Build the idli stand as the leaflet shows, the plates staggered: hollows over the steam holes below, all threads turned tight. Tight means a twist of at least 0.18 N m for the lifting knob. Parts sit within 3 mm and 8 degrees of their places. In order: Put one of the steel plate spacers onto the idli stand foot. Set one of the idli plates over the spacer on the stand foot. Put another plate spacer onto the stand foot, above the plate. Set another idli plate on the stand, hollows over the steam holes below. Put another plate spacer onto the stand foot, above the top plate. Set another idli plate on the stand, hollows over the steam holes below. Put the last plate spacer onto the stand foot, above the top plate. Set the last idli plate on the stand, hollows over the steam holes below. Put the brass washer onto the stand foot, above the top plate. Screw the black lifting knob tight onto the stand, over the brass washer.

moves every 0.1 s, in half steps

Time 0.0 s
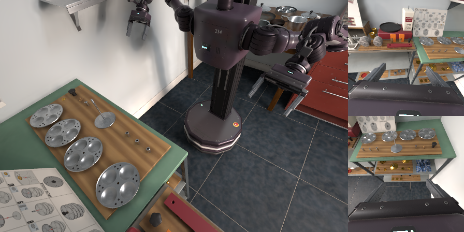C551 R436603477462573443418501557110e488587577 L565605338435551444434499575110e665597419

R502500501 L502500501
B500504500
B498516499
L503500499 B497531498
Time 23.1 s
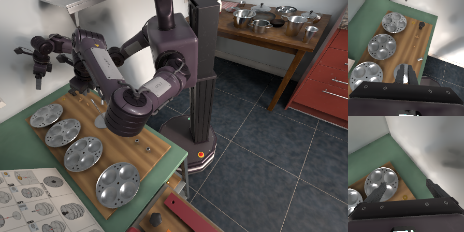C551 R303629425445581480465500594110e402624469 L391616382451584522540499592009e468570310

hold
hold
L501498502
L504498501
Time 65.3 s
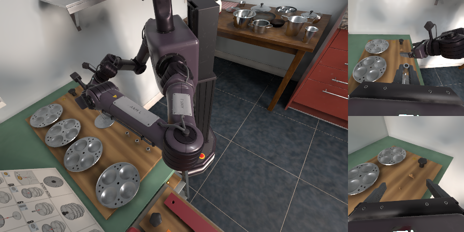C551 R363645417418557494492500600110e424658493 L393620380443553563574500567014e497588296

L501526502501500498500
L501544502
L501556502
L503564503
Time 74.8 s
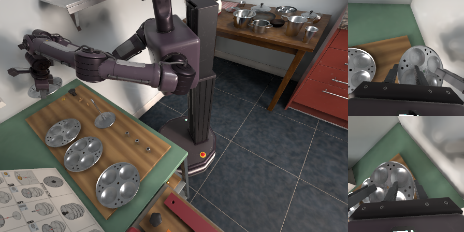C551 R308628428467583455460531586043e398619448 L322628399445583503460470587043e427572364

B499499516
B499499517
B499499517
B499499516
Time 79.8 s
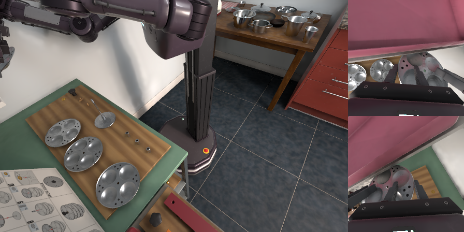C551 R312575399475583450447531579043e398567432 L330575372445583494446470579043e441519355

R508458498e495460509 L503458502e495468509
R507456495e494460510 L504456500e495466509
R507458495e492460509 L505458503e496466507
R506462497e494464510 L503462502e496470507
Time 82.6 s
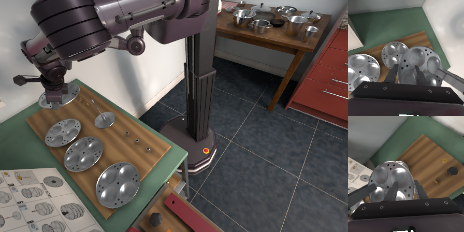C551 R355615397463583459470531590043e440602456 L365615367445583509470470590043e457526320

R594500490498500499500 L592500498
R593498491e558512536 L592498498e553490461
R593498491 L592498498
R593498491 L589498498
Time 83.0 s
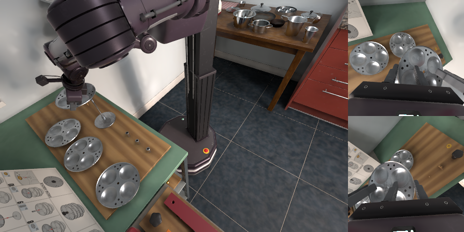C551 R373615396462583459470531590043e454605464 L382615365445583509470470590043e469524311

R586502492 L586502499
R564514493 L564514500
R540524495 L538524501
R520528498 L518528506
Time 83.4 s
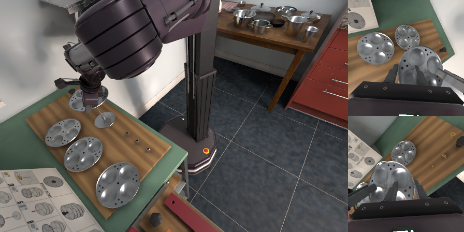C551 R387619394462583459470531590043e453605480 L397619364445583509470470590043e479526306

R507526500 L504524505
R503514499 L501514505
hold
hold
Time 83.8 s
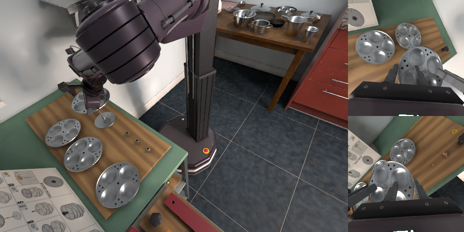C551 R387622394463583459470531590043e448604487 L397622364445583509470470590043e479528306

hold
R503498499
hold
hold
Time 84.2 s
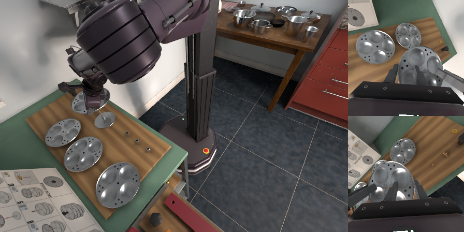C551 R387622394463583459470531590043e448604487 L397622364445583509470470590043e479528306

R503496502 L500496507
R502498504 L501496510
R503502502 L501500510
R502504501 L500504507
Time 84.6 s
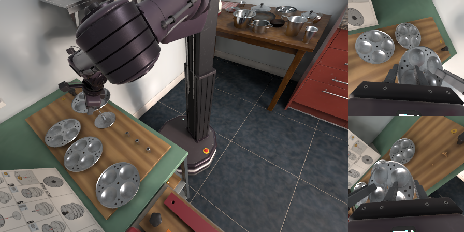C551 R388623395463583459470531590043e449604487 L397622364445583509469470590043e478528306

R503502499
R503500499 L501500505
hold
hold
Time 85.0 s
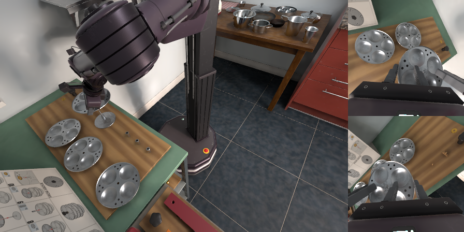C551 R387623395463583459470531590043e448604488 L397623364445583509470470590043e478529306

R503510499 L501512505e492504502
R501526498500498500500 L501526505e486508504
R501542498 L501544505503500499500
R502554497501498498500 L501558505
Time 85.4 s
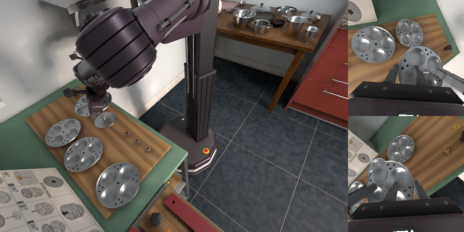C551 R387630395463584459469530590042e442601495 L397630365445583510469469590043e476531307

R501562498 L502566504503500499500
R500564500502498501500 L502566504504498500500
R502562501502498501500 L503564502
R502558501e488494505 L503558502503500499500e498548508
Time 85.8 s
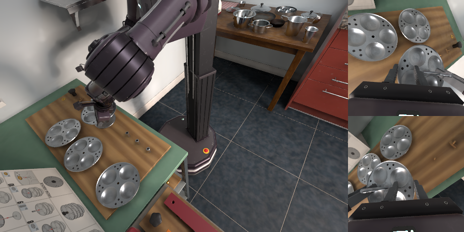C551 R387645394464585461469529591043e433596501 L397646365446583511468467589043e474540309

R502544501e496498500 L503544502e502542508
R504530500500498500500e495498497 L504530500
R502514504e497498498 L504514498
R499502509500500500500e499500502 L503504495
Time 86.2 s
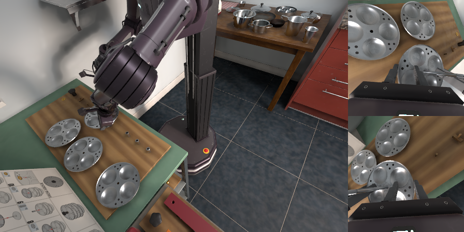C551 R387651395465585460468529590042e432596502 L397651364446583512469467589043e474546310

R497498512 L506498490500498500500
R496498514 L507498488
R498498511 L505500491
hold
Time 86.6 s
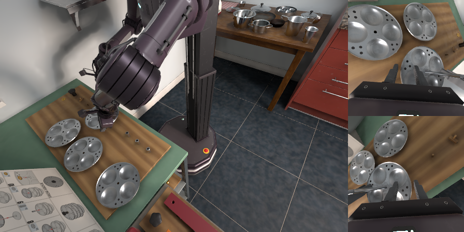C551 R386650397464585460468529590042e432595504 L398652362446583512468467589042e476546309

hold
L502498501
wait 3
R500500500 L499498502
hold
hold
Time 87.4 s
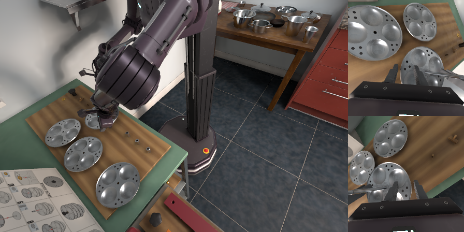C551 R386651397465585461468529590042e432595504 L398651362446584512468467589042e475546309

L502498501
hold
R501490505 L504492498
R497476512 L506480494
R490470533504506500500 L509470489494504499500
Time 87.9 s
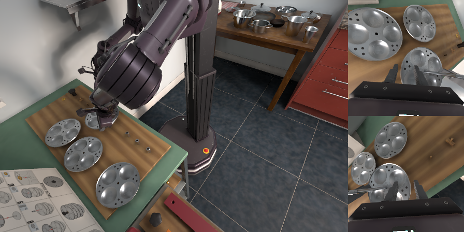C551 R385647399464585461469529591042e433595505 L398649361446584511468467589042e477545308

R482470563509514501500 L516466484483508497500
R477478588512522503500 L520470489477512496500
R472488604517528503500 L521480491472514496500
R469494609520530502500e531492527 L519488495472514496500
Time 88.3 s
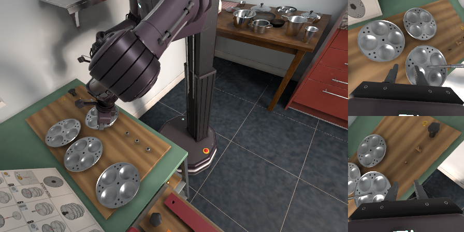C551 R380643419458588477486518597042e437593512 L403643358449586501476485596042e476539307

R469496609520530502500e534496522 L517490494475514495500
R473496607520530502500e530496520 L515492495479512497500
R476494602519528504500e528496516 L509494496485508498500
R480494586517524503500e522498510 L507496500492504498500
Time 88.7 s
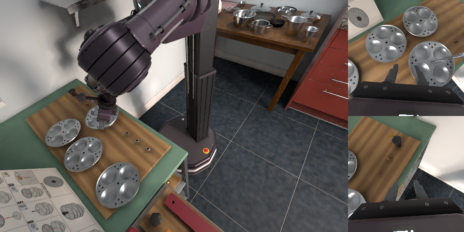C551 R374642442454589499507504600042e444591517 L405642357451587493484499599042e473537309

R486496561512518503500
R493498535506510501500
L503500499
R501498503502502501500
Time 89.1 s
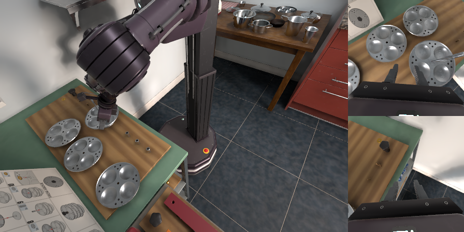C551 R372642448453588506513501599042e446590519 L405642357451587492484500599042e473536309

hold
hold
hold
B500501500
B496509500
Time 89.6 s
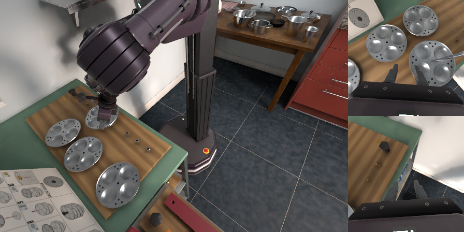C551 R372642448453588506514500599042e446590519 L405642357451587492484500599042e473536309

B491520499
B488528499
B490525500
B494513500
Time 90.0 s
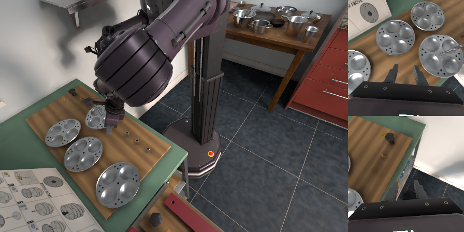C551 R383641440452588507514500599042e454590512 L416642349451587493484499599042e481536302

hold
hold
hold
hold
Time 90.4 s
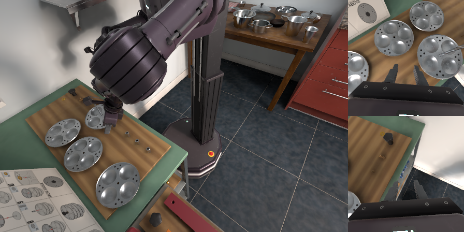C551 R380643442453588506514500599042e455590512 L413642351452587492484500599042e481536302

hold
hold
hold
hold
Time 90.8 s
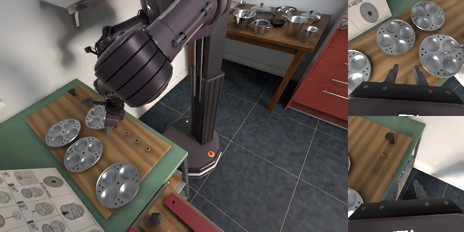C551 R382642441453588507514500599042e455590512 L415642350451587492484500599042e482536302

hold
L513502498500494500494
L529506494499488502500
L546512487499478502500
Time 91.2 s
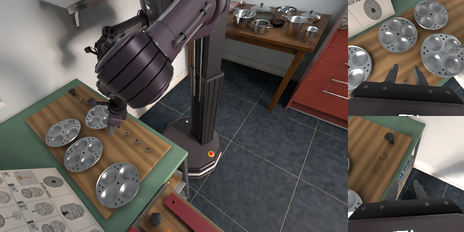C551 R381642441453588506514500599042e455590512 L418643349451587489477500597042e483537301

L560516484499470502500
L566518482498466503500
L570520483498464503500
L570520483498466503500
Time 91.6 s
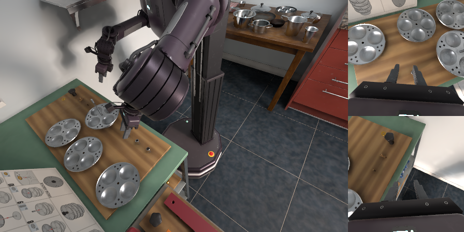C551 R381642441453588506514500599042e455590512 L433647345454586476453500588036e488543299

L565518484498468503500
L549512487499476502500
L532508493498484499500
L516504496498492499500
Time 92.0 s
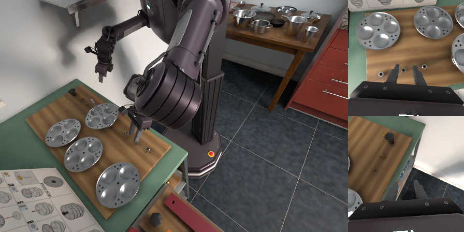C551 R382642441453588507514500599042e455590512 L442650343458585468439500579036e493549299

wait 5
L502500501
hold
hold
hold
L504512498e486492501
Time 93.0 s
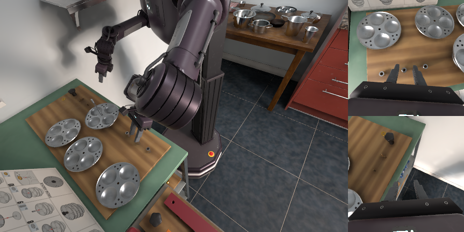C551 R381642441453588506514500599042e455590512 L442650342458585467439500579036e493550299

L503524495e480492502
L503532495501500503500e482496508
L504538498e492508507
L503532499e498514503
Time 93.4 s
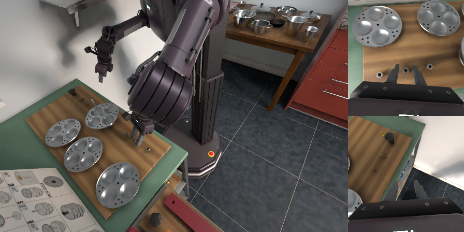C551 R381642441453588507514500599042e455590512 L442657341457584468439500579036e490549300

L503524502e500516504
L502512501e498508503
hold
hold
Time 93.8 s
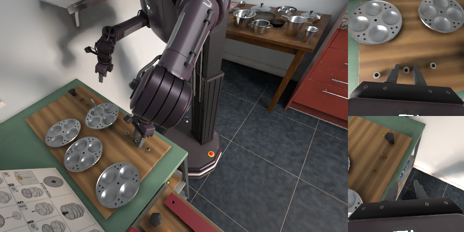C551 R381642441453588506514500599042e455590512 L442661341457585468439499579036e489551301

L502498501500500500473
hold
hold
hold
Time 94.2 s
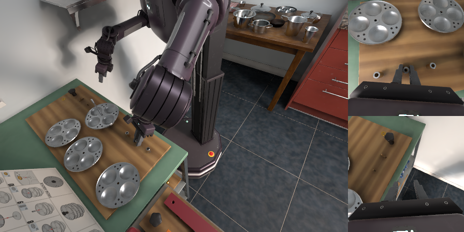C551 R381642441453588506514500599042e455590512 L442661341457585468439499579015e490551301

hold
hold
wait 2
L502484501
L499468502
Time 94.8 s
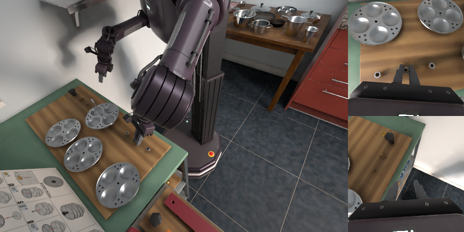C551 R381642441453588506514500599042e455590512 L442658342457585468439499579015e490551300

L492452507500504500500
L478440518500510500500
L458436533500518500500
L442440545500524500500
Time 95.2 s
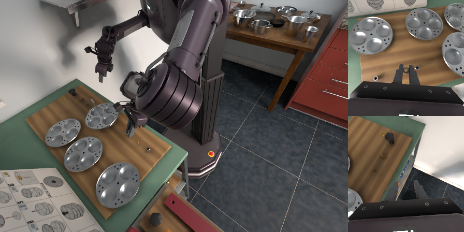C551 R382642441453588507514500599042e455590512 L435645347454585473448499585015e493550299

L434442550498528499500e454492515
L433442552498530499500e449484517
L433442552500530500500e452478519
L433446552500528500500e451476518
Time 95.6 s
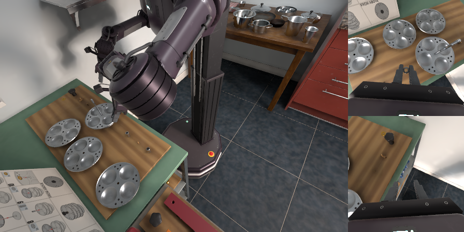C551 R381642441453588507514500599042e455590512 L420633359450585483468500595015e483547302

L432450553500530500500e452476523
L430452557500532500500e455476522
L429454556502532501500e460476525
L429456556502532501500e460474525
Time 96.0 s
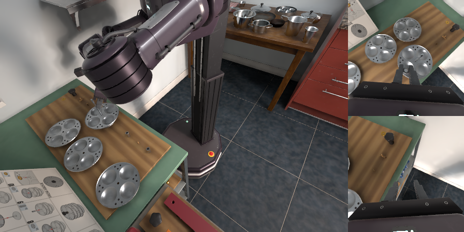C551 R381642441453588506514500599042e455590512 L404623371448585496492500600015e473541308

L434460554502530501500
L443468548500526500500
L460488533499518502500
L481510517502510501500
